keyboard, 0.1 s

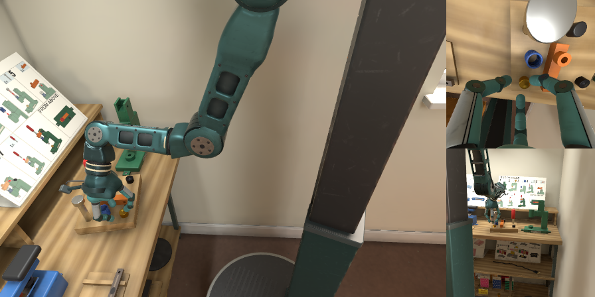R -334 647 506, 2 100 7, 35 -8 93, 37, tips 0 -27 153, 23 13 152, -23 14 152. Base. Camera 1543, -3 65 76, 100 4 0

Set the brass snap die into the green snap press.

-
